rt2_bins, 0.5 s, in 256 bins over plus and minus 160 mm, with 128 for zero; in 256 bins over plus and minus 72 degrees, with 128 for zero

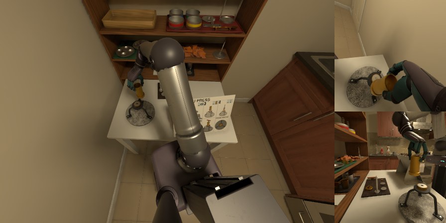R 565 158 287, 0 -1 -100, -32 95 0, 43, tips 14 16 124, 24 74 126, 6 75 126, -10 43 56, -22 42 51. Base. Camera 8 133 835, 49 -16 -86, -31 -95 0

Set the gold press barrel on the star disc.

0 119 147 105 128 128 144 181 128 128 128 128 128 128 128 128 128 128 128 128 128 128 128 128 128 128
